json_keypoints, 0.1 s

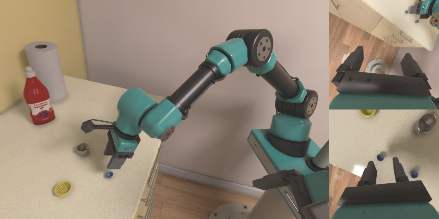R 802 39 67, 36 10 -93, 25 -97 0, 42. L 528 323 243, 54 -31 -78, -12 -95 30, 94. Camera 761 458 567, -18 -78 -60, -98 14 11
{"right": {"points": [758.4, 27.8, 178.3, 793.9, 69.6, 67.1, 809.5, 9.2, 66.9]}, "left": {"points": [463.8, 360.9, 337.2, 521.9, 269.2, 260.5, 535.0, 377.1, 226.2]}}

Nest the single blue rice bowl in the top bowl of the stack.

{"right": {"points": [774.3, 42.1, 162.3, 810.1, 83.8, 51.2, 825.7, 23.4, 51.0]}, "left": {"points": [463.9, 361.0, 337.1, 521.9, 269.2, 260.5, 535.1, 377.1, 226.2]}}
